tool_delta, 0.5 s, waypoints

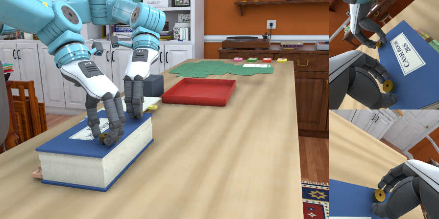R -117 217 611, 0 100 0, 69 0 -72, 33, tips 15 23 124, 24 70 126, 6 71 125. L -67 216 767, 0 100 0, 9 0 100, 33, tips 15 -23 124, 24 -71 126, 7 -71 125. Base. Camera 309, -1 27 96, 100 2 0

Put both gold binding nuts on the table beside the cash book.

R501501500499500574492t500505500i500495500m500495500 L500499500500499575491t501495500i500506499m500506500 B500500500
